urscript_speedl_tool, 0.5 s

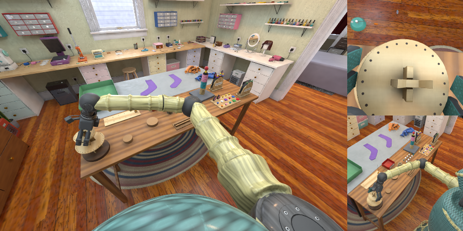R -484 515 405, -48 87 -14, -29 0 96, 112. Base. Camera 667, 0 67 74, 100 0 0

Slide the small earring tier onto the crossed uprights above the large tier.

speedl(in_tool([-0.001, 0.000, -0.070, 0.00, 0.00, 0.00]), a=5)
rq_move(0)
set_base([0.000, 0.000, 0.000])
